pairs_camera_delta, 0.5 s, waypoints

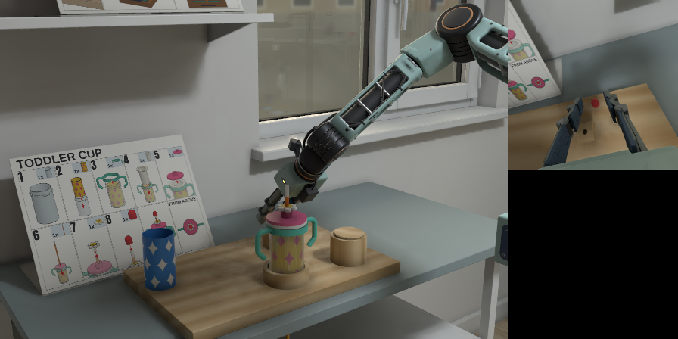R 45 105 1435, -38 57 73, 82 -16 56, 48. Camera 1362, -2 -97 -25

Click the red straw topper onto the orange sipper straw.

position x=-8 y=+36 z=+20 rotation rx=-0.1 ry=+0.0 rz=-0.1
